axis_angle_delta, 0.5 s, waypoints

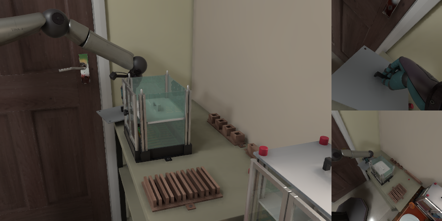R 642 299 60, 0 0 -100, -18 98 0, 7, tips 15 38 125, 22 59 127, 4 61 125, -13 61 122, -27 77 109. Base. Camera 443 -963 506, 27 90 -35, 96 -30 -1

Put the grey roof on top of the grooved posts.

position: 0.0 0.0 4.4; rotation: -0.52 0.70 0.49 0.1; gripper: 0.0; thumb: 0.0 1.5 -0.6; index: -0.1 -0.9 -0.3; middle: 0.0 -0.4 -0.2; ring: 0.0 -0.1 0.0; little: 0.0 0.0 0.0
base: 0.0 0.0 0.0
